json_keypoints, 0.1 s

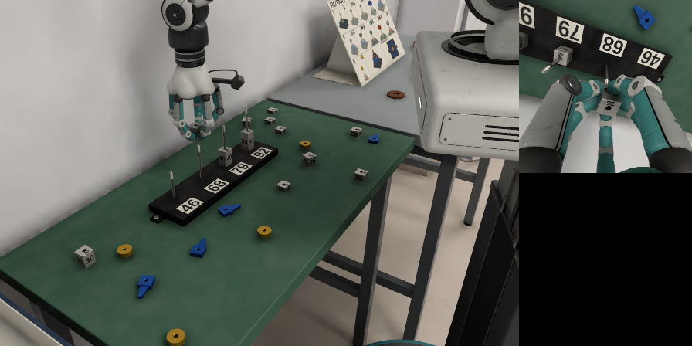R 581 -90 147, 0 0 -100, 84 54 0, 22, tips 0 -17 146, 17 -5 146, 13 16 146, -10 16 146, -15 -5 145. Base. Camera 240 763 599, 20 -83 -53, -97 -22 -2
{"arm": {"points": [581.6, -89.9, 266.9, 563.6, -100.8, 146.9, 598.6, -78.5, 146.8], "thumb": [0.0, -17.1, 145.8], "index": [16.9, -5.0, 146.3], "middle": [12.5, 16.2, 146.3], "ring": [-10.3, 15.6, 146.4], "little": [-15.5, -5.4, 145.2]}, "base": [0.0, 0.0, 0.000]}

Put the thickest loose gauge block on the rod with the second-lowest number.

{"arm": {"points": [580.3, -90.1, 263.3, 568.9, -96.7, 143.4, 591.2, -82.8, 143.3], "thumb": [0.0, -5.3, 139.5], "index": [-3.3, 2.8, 133.3], "middle": [0.0, -1.9, 133.2], "ring": [3.4, -1.7, 132.6], "little": [-4.4, 7.6, 137.2]}, "base": [0.1, 0.2, 0.000]}
